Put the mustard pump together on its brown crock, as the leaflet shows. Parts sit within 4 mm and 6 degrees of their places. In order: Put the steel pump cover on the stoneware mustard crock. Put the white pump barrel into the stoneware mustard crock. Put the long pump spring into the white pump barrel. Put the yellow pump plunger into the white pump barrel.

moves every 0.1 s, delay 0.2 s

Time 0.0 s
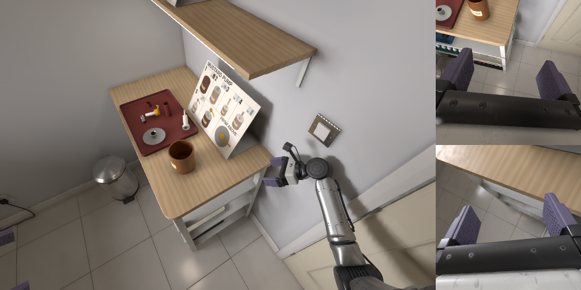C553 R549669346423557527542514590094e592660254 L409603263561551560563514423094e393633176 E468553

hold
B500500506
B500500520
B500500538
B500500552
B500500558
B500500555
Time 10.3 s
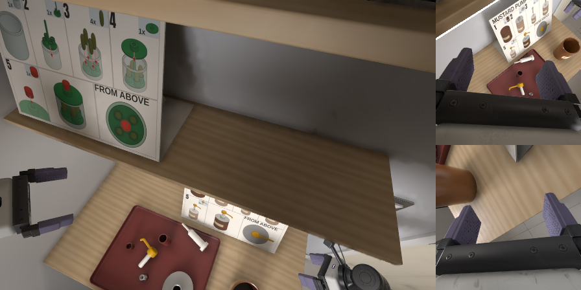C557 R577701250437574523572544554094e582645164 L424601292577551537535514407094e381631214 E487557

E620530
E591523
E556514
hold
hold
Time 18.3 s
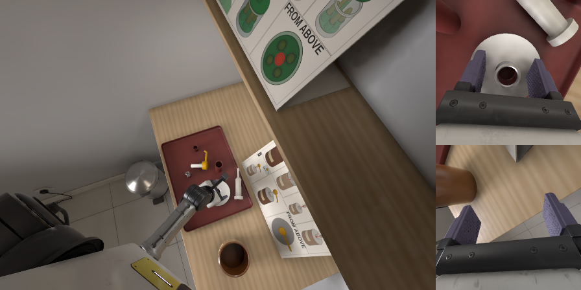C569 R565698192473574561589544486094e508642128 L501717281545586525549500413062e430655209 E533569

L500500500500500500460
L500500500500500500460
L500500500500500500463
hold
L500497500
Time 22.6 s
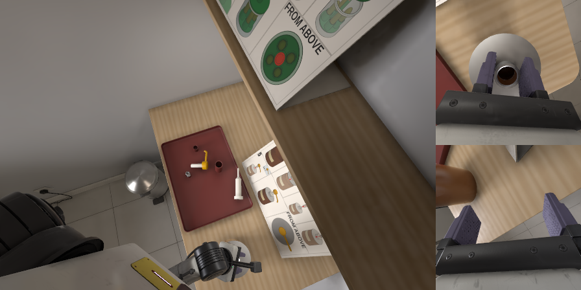C569 R565698192473574561589544486094e508642128 L517690219549586485471500404035e418646195 E533569

hold
hold
hold
L498493500
L496482501
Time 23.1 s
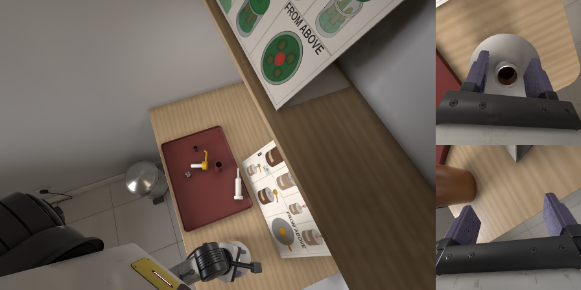C569 R565698192473574561589544486094e508642128 L517690219549586486471501404053e418646195 E533569

L496474506501503501500e499501502
L497472515503508502500e505509514
L499479523506512504500
L501489526507515505500
L503497527507517505500
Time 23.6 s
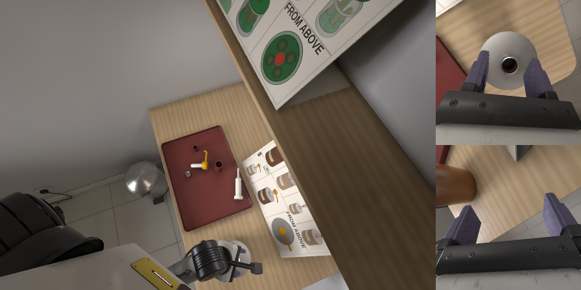C569 R565698192473574561589544486094e508642128 L515680222547587485466502406053e418647197 E533569

L504501528507517506500
L504504527507516506500
L504507527507516505500e514513539
L503509527507516505500
L504510527508516506500
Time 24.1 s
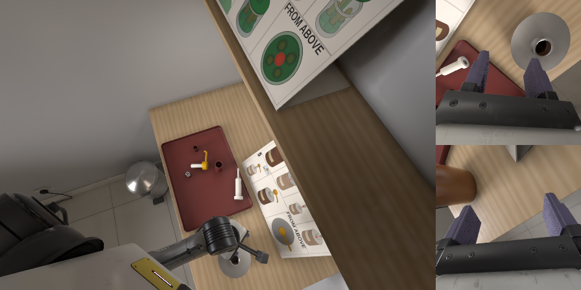C569 R565698192473574561589544486094e508642128 L516677235535592485442509419053e427656214 E533569

L504511525508516506500
L504513525507517505500
L503515524507517505500
L503516523508516505500
L503517522508516505500
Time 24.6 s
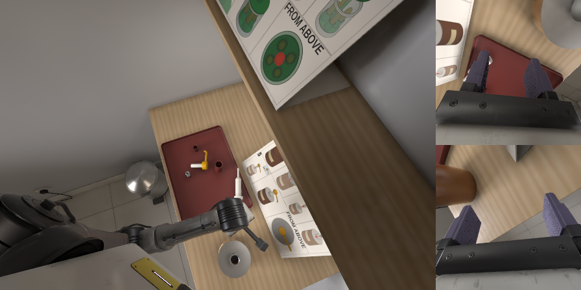C569 R565698192473574561589544486094e508642128 L518683249521597490419512443053e433661234 E533569

L503519521507516505500
L503520519507516505500e504498529
L502522518507516505500
L501523516507516505500
L501524513507516505500
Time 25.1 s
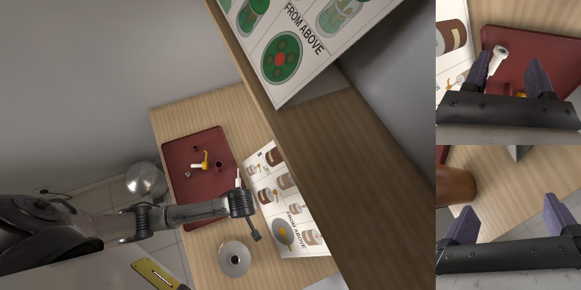C569 R565698192473574561589544486094e508642128 L520694262508600500403508476053e436661250 E533569

L501523510506513504500
L501522507504508503500
L501517504502505502500
L501507502501502500500
hold
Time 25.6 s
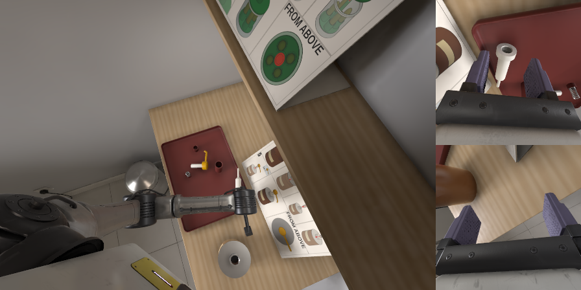C569 R565698192473574561589544486094e508642128 L521707269501599510400501501053e439659259 E533569

L499500499
hold
L500500500
L500502500
L501510501
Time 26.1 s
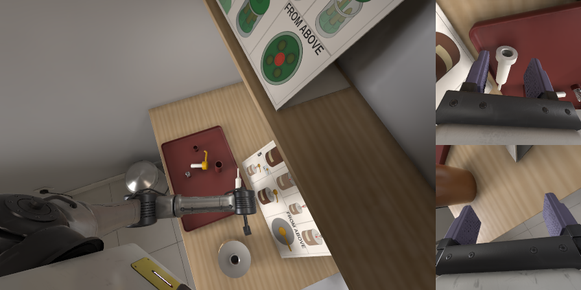C569 R565698192473574561589544486094e508642128 L521709269501599511400501503053e439659259 E533569

L501518501500499501500
L501522502
L501522501e503500502
L500518501
L499513501
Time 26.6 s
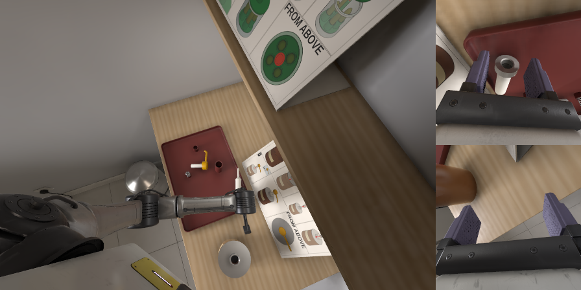C569 R565698192473574561589544486094e508642128 L521717270500599511400500502053e440659258 E533569

L500507500
hold
hold
hold
L500500500500500500460
L500500500500500500460
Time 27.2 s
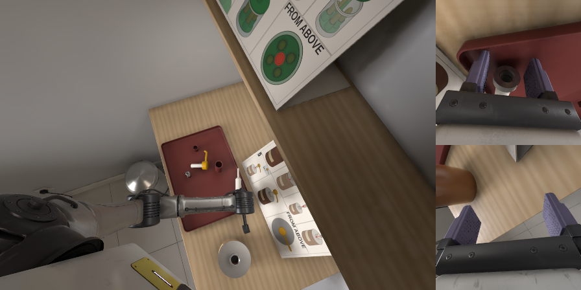C569 R565698192473574561589544486094e508642128 L521721270500599511400500502053e441659259 E533569

L500500500500500500460
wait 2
L500500500500500500460
L500500500500500500462
hold
L500494500
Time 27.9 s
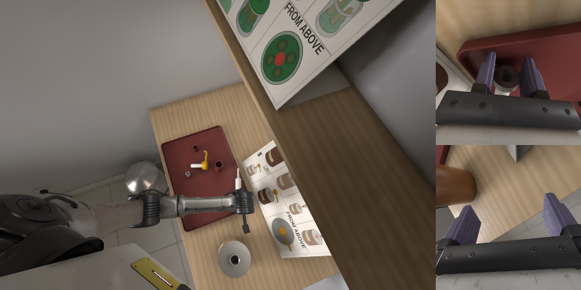C569 R565698192473574561589544486094e508642128 L521721270500599511400500502037e441659259 E533569

L500483500
L500471498497498498500
L500462495492494494500
L500459491487491491500
L500460489484488489500e485502491
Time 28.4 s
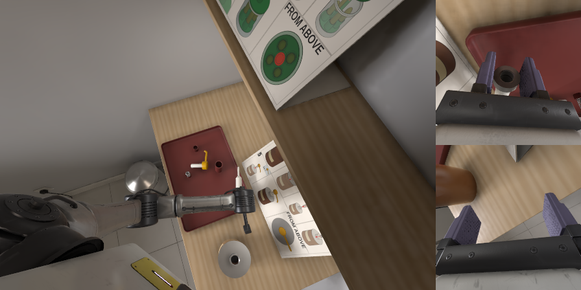C569 R565698192473574561589544486094e508642128 L521712270503600508400503500037e440659259 E533569

L501461487482487487500
L501462486481486486500
L501463484481486486500
L500463483481487487500
L500463482481487487500
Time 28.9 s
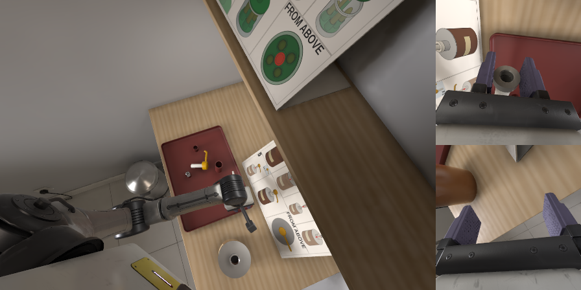C569 R565698192473574561589544486094e508642128 L521690263527594480406521473037e432661252 E533569

L500463481481486486500
L500464479481486486500
L499465478482486487500
L499465477481486486500
L499466476481487486500e489490459
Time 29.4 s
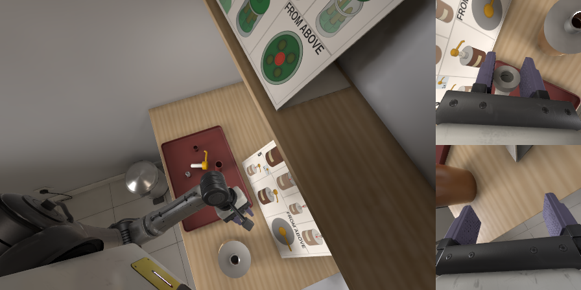C569 R565698192473574561589544486094e508642128 L521670253556573461424528442037e427660235 E533569

L498469474482487486500e487487456
L497471473482487486500
L496473470481486487500
L496475469481486487500
L495479468482487486500
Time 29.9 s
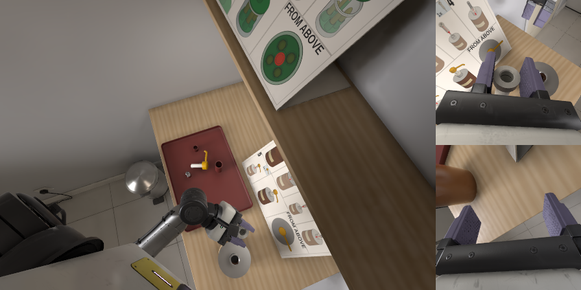C569 R565698192473574561589544486094e508642128 L520653239582540459448519417037e421654211 E533569

L494484467483488487500
L494491470487490490500
L495499475492494494500
L496503483
L498502493499500500500
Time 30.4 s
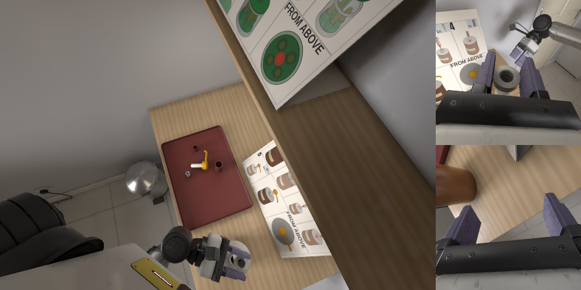C569 R565698192473574561589544486094e508642128 L517644222595510471471501404037e410637185 E533569

hold
hold
L500512500e500501501
L501523499
L501527499
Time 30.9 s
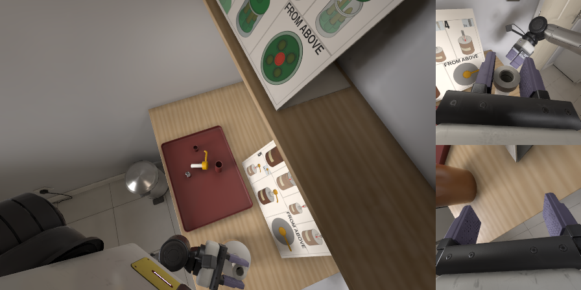C569 R565698192473574561589544486094e508642128 L516646219595509472471500404037e408634182 E533569

L500526500
L499522500
L500518500
L500517500
L500518500
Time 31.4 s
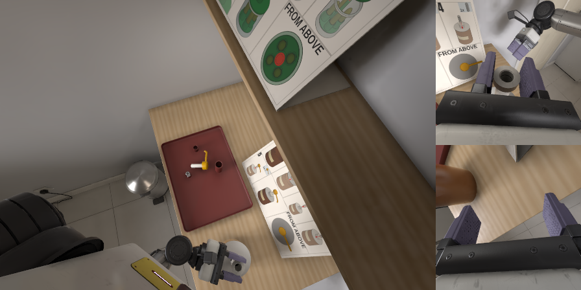C569 R565698192473574561589544486094e508642128 L516659219595509471471500404037e407637186 E533569

L500522500
L500526500e504505505
L500527500
L500527500
L500525500
